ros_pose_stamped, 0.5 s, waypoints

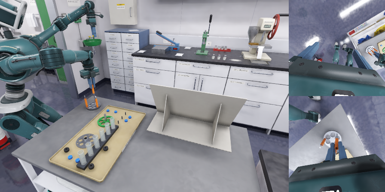R 425 -178 136, -1 -1 -100, 92 39 -1, 11. L 530 233 405, 0 0 -100, 0 -100 0, 110. Base. Camera 388 -1202 592, 33 81 -49, 92 -38 -2
right_pose: {position: {x: 0.4247, y: -0.1778, z: 0.1361}, orientation: {x: -0.551, y: -0.834, z: 0.004, w: 0.001}}
right_gripper: {position: 0.0113}
left_pose: {position: {x: 0.5304, y: 0.2332, z: 0.4045}, orientation: {x: 1.000, y: 0.001, z: 0.000, w: 0.000}}
left_gripper: {position: 0.1100}
base: {forward: 0.0000, left: 0.0000, turn_left: 0.000}

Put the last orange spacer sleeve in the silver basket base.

right_pose: {position: {x: 0.4248, y: -0.1781, z: 0.0743}, orientation: {x: -0.547, y: -0.837, z: 0.002, w: 0.001}}
right_gripper: {position: 0.0084}
left_pose: {position: {x: 0.5305, y: 0.2331, z: 0.4041}, orientation: {x: 1.000, y: 0.001, z: 0.000, w: 0.000}}
base: {forward: 0.0001, left: 0.0001, turn_left: 0.000}
